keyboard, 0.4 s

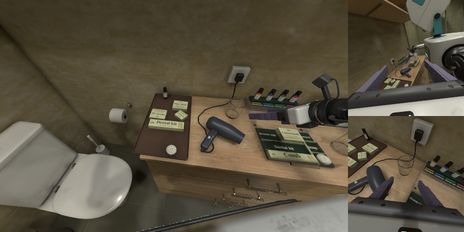R 368 361 342, -19 73 65, 96 0 28, 87. L -281 106 54, 94 7 35, 34 9 -94, 128. Base. Camera 489, 0 74 67, 100 0 0

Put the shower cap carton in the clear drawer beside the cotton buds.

R> a96 r15 w21 k2 q14 l1
